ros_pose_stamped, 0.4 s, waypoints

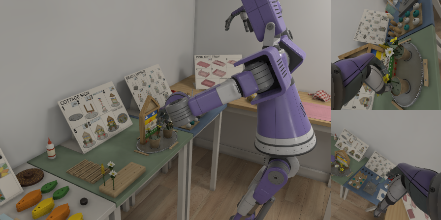R 301 -383 588, 0 0 -100, 100 0 0, 96, tips 15 -12 123, 21 106 124, 4 106 125, -13 107 122. L 514 87 122, 31 32 -89, -72 70 0, 28, tips 16 -25 124, 22 -67 125, 5 -68 125, -10 -40 66. Base. Camera -223 1258 799, 48 -79 -39, -86 -52 0
right_pose: {position: {x: 0.3007, y: -0.3832, z: 0.5885}, orientation: {x: 0.707, y: 0.707, z: 0.000, w: 0.000}}
right_gripper: {position: 0.0960}
right_thumb: {thumb_x: 0.0150, thumb_y: -0.0120, thumb_z: 0.1231}
right_index: {index_x: 0.0211, index_y: 0.1057, index_z: 0.1242}
right_middle: {middle_x: 0.0040, middle_y: 0.1063, middle_z: 0.1253}
right_ring: {ring_x: -0.0125, ring_y: 0.1067, ring_z: 0.1216}
left_pose: {position: {x: 0.5136, y: 0.0869, z: 0.1217}, orientation: {x: -0.378, y: 0.897, z: 0.090, w: 0.212}}
left_gripper: {position: 0.0277}
left_thumb: {thumb_x: 0.0163, thumb_y: -0.0249, thumb_z: 0.1236}
left_index: {index_x: 0.0217, index_y: -0.0674, index_z: 0.1247}
left_middle: {middle_x: 0.0047, middle_y: -0.0679, middle_z: 0.1250}
left_ring: {ring_x: -0.0101, ring_y: -0.0402, ring_z: 0.0664}
base: {forward: 0.0000, left: 0.0000, turn_left: 0.000}

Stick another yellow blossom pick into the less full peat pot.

right_pose: {position: {x: 0.3009, y: -0.3832, z: 0.5881}, orientation: {x: 0.707, y: 0.707, z: 0.000, w: 0.000}}
left_pose: {position: {x: 0.5133, y: 0.0871, z: 0.1180}, orientation: {x: -0.378, y: 0.897, z: 0.090, w: 0.211}}
left_gripper: {position: 0.0135}
left_thumb: {thumb_x: 0.0153, thumb_y: -0.0259, thumb_z: 0.1236}
left_index: {index_x: 0.0217, index_y: -0.0674, index_z: 0.1257}
left_middle: {middle_x: 0.0037, middle_y: -0.0679, middle_z: 0.1250}
left_ring: {ring_x: -0.0101, ring_y: -0.0395, ring_z: 0.0659}
